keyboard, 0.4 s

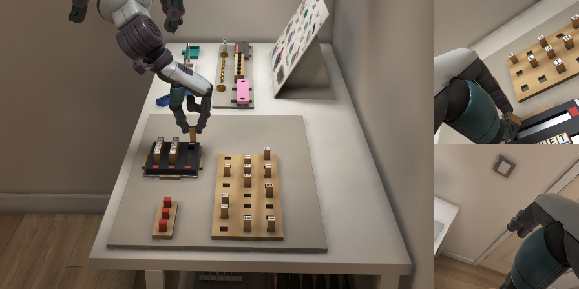R -133 246 901, 0 100 0, 98 0 -21, 119, tips 21 -14 152, 30 130 154, 6 130 155. L -64 671 1431, 1 100 1, -100 1 -6, 2, tips 21 -41 153, 24 -71 155, 9 -55 79. Camera 768, 0 45 89, 100 1 0

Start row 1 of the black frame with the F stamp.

L> a5 f16 w6 x2
